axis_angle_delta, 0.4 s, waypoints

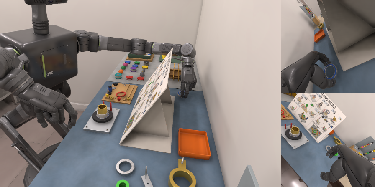R 431 -277 163, 1 0 -100, 82 57 0, 57, tips 15 11 124, 24 82 126, 6 83 125, -10 41 66, -21 39 60. L 634 333 35, 1 -1 -100, -43 90 -2, 50, tips 15 -10 124, 24 -75 125, 6 -76 125, -10 -42 56, -22 -41 51. Base. Camera 857 -558 533, -41 77 -50, 87 49 3

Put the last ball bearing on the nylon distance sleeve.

right position: 0.0 0.0 0.0; gripper: 5.8; thumb: 0.0 0.0 0.0; index: 0.0 0.0 0.0; middle: 0.0 0.0 0.0; ring: 0.0 0.0 0.0; little: 0.0 0.0 0.0
left position: -10.0 7.8 1.5; rotation: 0.01 0.01 -1.00 27.2; gripper: 3.5; thumb: 0.0 -1.0 0.0; index: -0.1 0.5 -0.1; middle: 0.0 0.4 -0.1; ring: 0.0 0.0 0.1; little: 0.1 0.0 0.0
base: 0.0 0.0 0.0
